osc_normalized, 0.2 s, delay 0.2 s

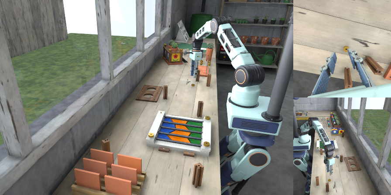R 329 -546 108, 0 1 -100, 48 -88 -1, 41. Base. Camera 243 1169 708, 24 -87 -43, -96 -27 1

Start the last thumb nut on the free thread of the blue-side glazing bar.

[-0.005, -0.007, -0.081, -0.002, 0.004, 0.009, 0.40, 0.000, 0.000, 0.000]
